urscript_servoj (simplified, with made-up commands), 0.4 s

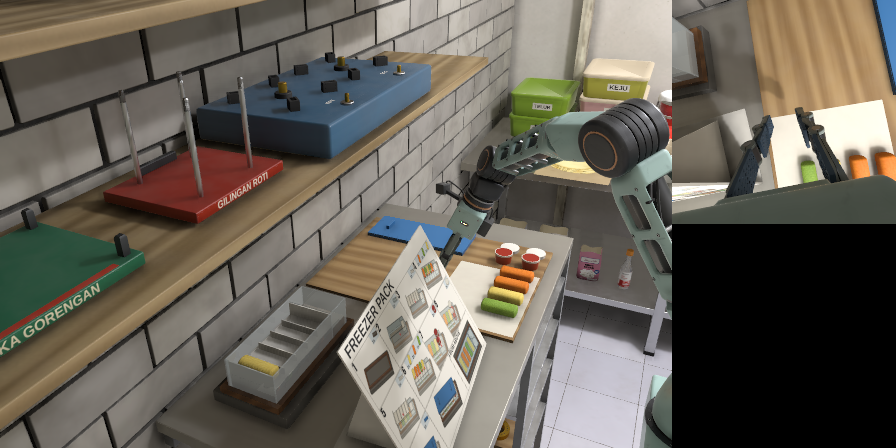R joints 2 27 -37 101 44 47 -66, 550 -228 109, 39 6 -92, 8 -100 -3, 42. Torso joints 340. Base. Camera 168 881 825, 45 -77 -46, -87 -48 -5
servoj([0.0297, 0.4656, -0.6488, 1.7681, 0.7702, 0.8272, -1.1460])
rq_move(178)
set_torso([0.340])
set_base([0.000, 0.000, 0.0000])

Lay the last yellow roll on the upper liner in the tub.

servoj([0.0859, 0.3177, -0.6786, 2.0262, 0.7484, 0.6228, -1.3189])
